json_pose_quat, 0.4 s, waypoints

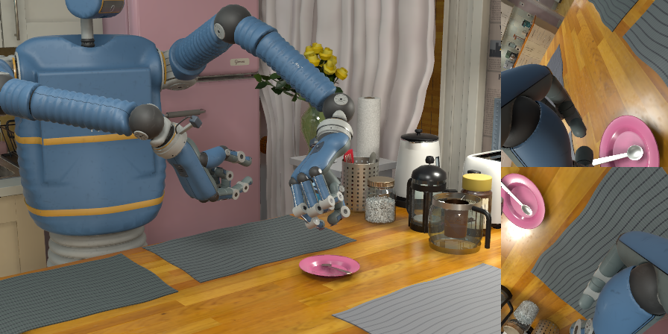R 692 272 211, -36 93 -6, 10 -3 -99, 10, tips 26 49 198, 29 100 200, 11 70 120, -18 65 106. L 922 399 116, 43 14 -89, -37 93 -3, 6, tips 30 -52 176, 32 -98 179, 11 -70 119, -18 -64 107. Camera 2398 -384 627, -91 36 -22, 37 93 -1
{"right": {"position": [0.692, 0.272, 0.211], "rotation": [0.678, -0.710, -0.162, 0.099], "gripper": 0.010, "thumb": [0.026, 0.049, 0.198], "index": [0.029, 0.100, 0.200], "middle": [0.011, 0.070, 0.120], "ring": [-0.018, 0.065, 0.106]}, "left": {"position": [0.922, 0.399, 0.116], "rotation": [0.231, -0.185, 0.955, 0.029], "gripper": 0.006, "thumb": [0.030, -0.052, 0.176], "index": [0.032, -0.098, 0.179], "middle": [0.011, -0.070, 0.119], "ring": [-0.018, -0.064, 0.107]}}

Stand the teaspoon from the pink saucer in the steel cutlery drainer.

{"right": {"position": [0.692, 0.278, 0.211], "rotation": [0.694, -0.699, -0.140, 0.098], "middle": [0.010, 0.070, 0.119]}, "left": {"position": [0.950, 0.405, 0.031], "rotation": [0.247, -0.173, 0.953, 0.023], "middle": [0.011, -0.070, 0.118], "ring": [-0.018, -0.065, 0.106]}}
